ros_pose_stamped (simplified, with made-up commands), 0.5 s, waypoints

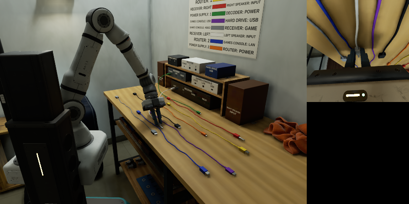R 183 -381 18, -51 -25 -82, 44 -90 0, 13. Base. Camera -763 -423 491, 93 6 -36, 5 -100 -3
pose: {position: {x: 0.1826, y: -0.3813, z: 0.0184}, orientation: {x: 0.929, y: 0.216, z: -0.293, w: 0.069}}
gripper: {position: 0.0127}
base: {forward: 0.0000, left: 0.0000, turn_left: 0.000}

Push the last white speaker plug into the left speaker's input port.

pose: {position: {x: 0.2620, y: -0.3669, z: 0.0484}, orientation: {x: 0.907, y: 0.296, z: -0.273, w: 0.125}}
gripper: {position: 0.0000}
base: {forward: -0.0006, left: 0.0000, turn_left: 0.000}
